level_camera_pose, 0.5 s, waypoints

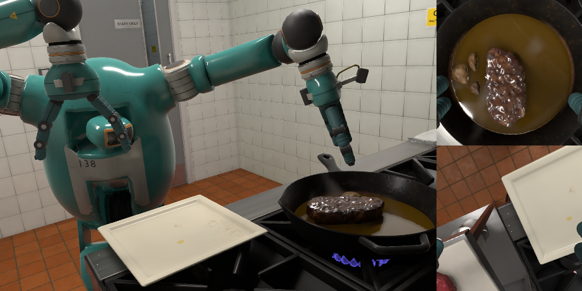R -254 149 617, 0 100 0, 98 0 21, 126, tips 0 -75 146, 12 74 147, -12 74 147. L 229 197 660, 32 94 -8, -23 0 -97, 118, tips 0 68 146, 12 -67 147, -12 -67 147. Camera 1266, -2 26 97, 100 8 0
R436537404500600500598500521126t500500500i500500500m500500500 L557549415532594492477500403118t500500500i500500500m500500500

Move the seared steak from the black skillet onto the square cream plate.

R427537402 L558566415508600498484499401091t500485500i500514500m500514500
